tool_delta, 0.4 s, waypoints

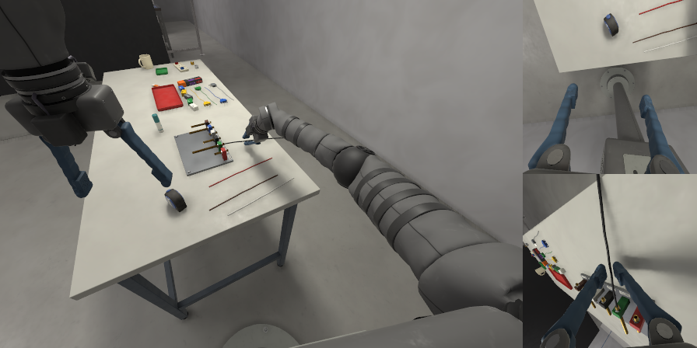R -64 533 739, -38 76 53, 25 64 -73, 14. L -242 263 235, 0 100 0, 99 0 17, 124. Camera 1428, 0 72 70, 100 0 0

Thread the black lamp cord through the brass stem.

R500501510500498502486 L500500500
